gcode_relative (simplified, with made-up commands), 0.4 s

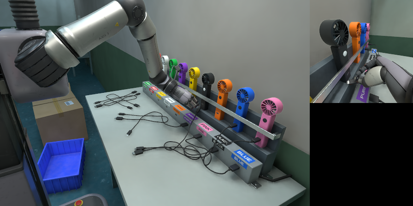R 588 -188 924, 74 -10 -67, -11 -99 2, 0, tips 11 31 104, 14 45 105, 5 37 62, -9 34 55. Base. Camera 80 -724 1269, 45 78 -43, 87 -49 1

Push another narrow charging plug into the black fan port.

G91 G1 X-4.6 Y2.4 Z-5.1 A-13.1 B-3.7 C5.5 S12.5
M100 (thumb) 0.3 -3.4 -0.3
M100 (index) -0.3 5.1 -0.3
